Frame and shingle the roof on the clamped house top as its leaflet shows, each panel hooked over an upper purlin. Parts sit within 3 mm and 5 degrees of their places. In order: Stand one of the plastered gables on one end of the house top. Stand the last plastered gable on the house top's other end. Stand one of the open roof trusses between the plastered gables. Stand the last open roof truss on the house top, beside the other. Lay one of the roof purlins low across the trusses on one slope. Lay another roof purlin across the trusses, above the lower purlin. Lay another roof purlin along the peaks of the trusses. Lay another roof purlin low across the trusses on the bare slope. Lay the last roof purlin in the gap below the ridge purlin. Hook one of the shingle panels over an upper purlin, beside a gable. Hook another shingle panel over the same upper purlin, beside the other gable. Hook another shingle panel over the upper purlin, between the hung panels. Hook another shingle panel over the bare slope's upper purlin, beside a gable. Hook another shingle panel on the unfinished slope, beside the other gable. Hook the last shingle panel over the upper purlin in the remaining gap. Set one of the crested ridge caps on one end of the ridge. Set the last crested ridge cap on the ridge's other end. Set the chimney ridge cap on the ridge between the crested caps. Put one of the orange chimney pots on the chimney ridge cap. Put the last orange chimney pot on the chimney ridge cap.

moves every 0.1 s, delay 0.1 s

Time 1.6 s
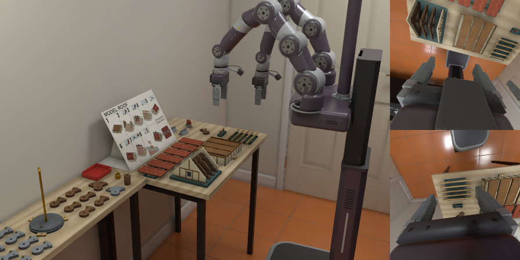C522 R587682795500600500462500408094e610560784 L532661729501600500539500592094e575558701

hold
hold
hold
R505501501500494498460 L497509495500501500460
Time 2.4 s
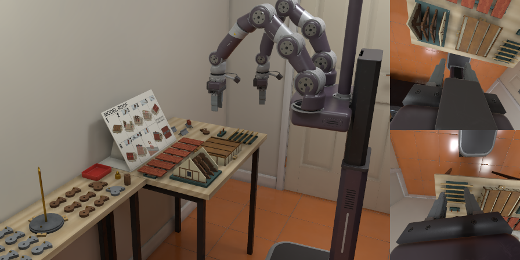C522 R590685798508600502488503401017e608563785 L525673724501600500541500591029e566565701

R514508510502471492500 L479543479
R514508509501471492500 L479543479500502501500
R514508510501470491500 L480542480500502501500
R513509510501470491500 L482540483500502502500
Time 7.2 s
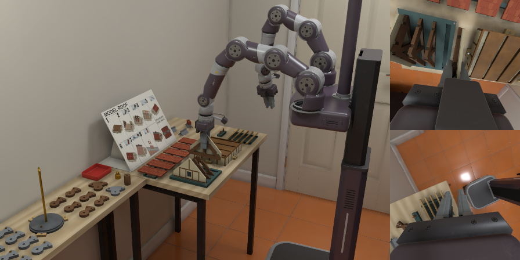C522 R602694808526594521577493437018e602572789 L517710724500600500545500589017e551592709

L524485548
L526490549
R501499499 L526495550
L526498550
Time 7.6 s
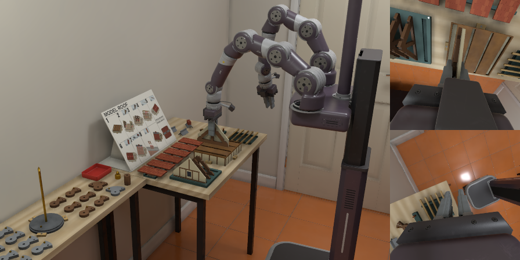C522 R602694808526594521578493437018e602572789 L527705744500600500545500589017e559590721

L527501550
L525504548
L524507546
L520509538
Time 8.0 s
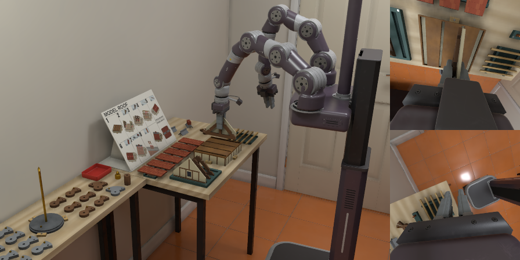C522 R602694808526594521578493437018e602572789 L537706764500600499545501589017e567595732

L515510527
L509508515
L504504506
hold
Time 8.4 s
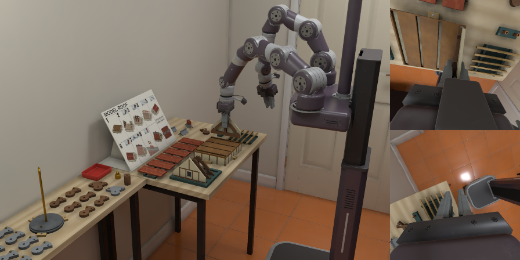C522 R602694809526594521578493437018e602572789 L542710774500600500546500589017e570600736

hold
L501499498
L501500499499500501500
L501502499498500503500
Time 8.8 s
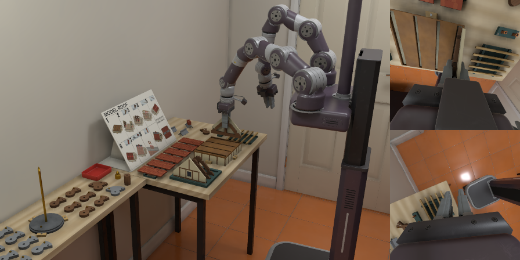C522 R602694808526594521578493437018e602572789 L542710774500600500545500589017e570600736

L501504500497500504500
L501505500496500505500
L501504500496500505500
L500504500497500505500
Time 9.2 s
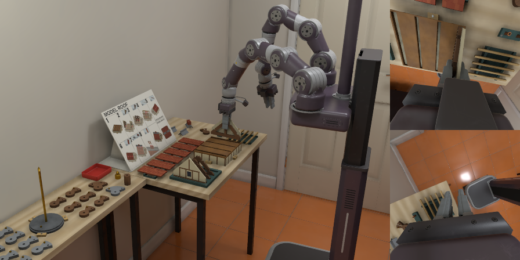C522 R602694809526594521578493437018e602572789 L542712775494600494545508589017e572603739

L500504500498500504500
L501505499
L501504499
hold
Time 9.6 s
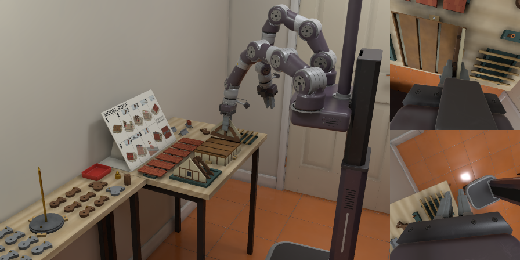C522 R602694808526594521578493437018e602572789 L542714775490599492545511589017e573605740

L501500500
L502500500
L502500501
L502499501501500500500
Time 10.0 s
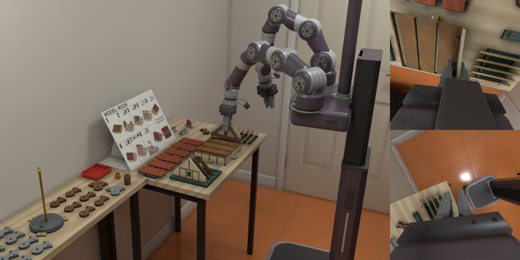C522 R602694808526594521578493437018e602572789 L542715775490599492545511589017e573606740

L501500499502500499500
L501501497504500497500
L501501494505501497500
L500502494505501497500
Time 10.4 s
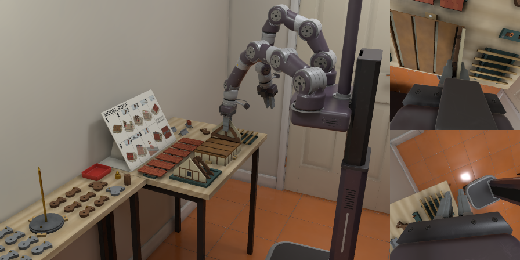C522 R602694808526594521578493437018e602572789 L543715775494600497545505589017e572604739

L500503495503500497500
L499504496502500496500
L499504497501501496500
L498505498500501497500
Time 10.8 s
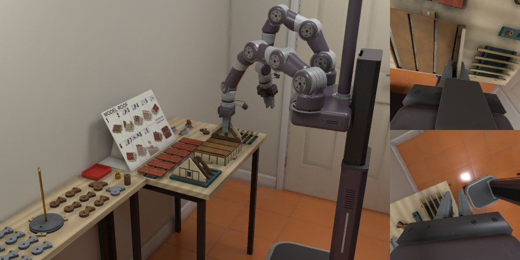C522 R602694808526594521578493437018e602572789 L542716774500600500546499589017e569605737

L498505499499500499500
L499506499499500499500
hold
L499506498
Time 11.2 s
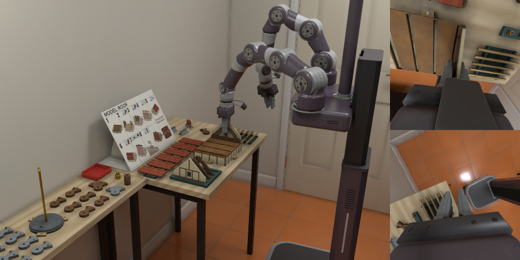C522 R603694808525594521578493437018e602572789 L542716774501600500546499589017e569606737

hold
L499500500500500500500
L501500499
hold
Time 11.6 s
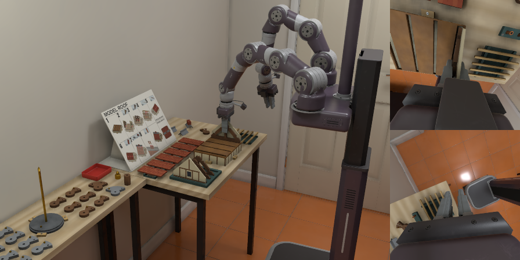C522 R602695809526594521578493437018e602572789 L542716774501600501546499589017e569606737

hold
hold
hold
L502497497499500500500
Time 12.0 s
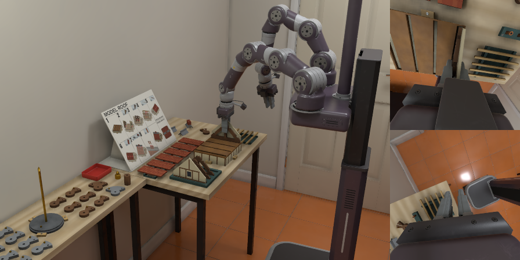C522 R602694808525594521578493437018e602572789 L542716774501600501546499589017e569606737

L502493497
L500490498498500500500
L499490499
L499493499
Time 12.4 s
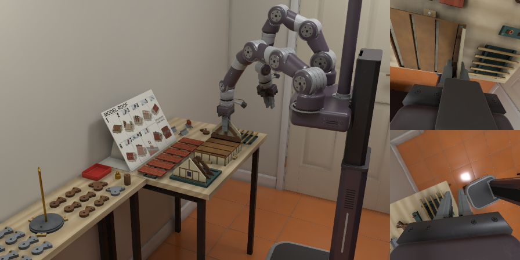C522 R602694808526594521578493437018e602572789 L542713774501600498546501589017e569604737

hold
L500499498
hold
L501499499499500500500
L501500500498500503500
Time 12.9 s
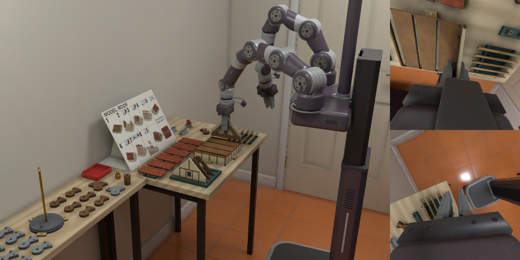C522 R602694808526594521578493437018e602572789 L542713774501600498546502589017e569604737

L501501501496500507500
L501502501495500509500
L501502501495500509500
L501503500497500506500
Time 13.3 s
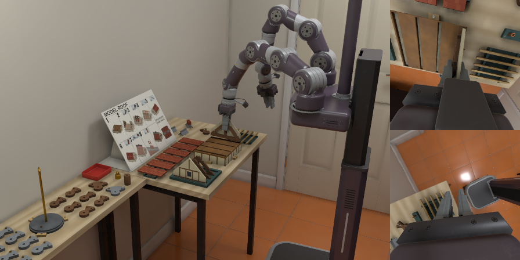C522 R602694809526594521578493437018e602572789 L542714774491599491545512588017e573605740

L501503500
L501503499
L501502499
L501501500
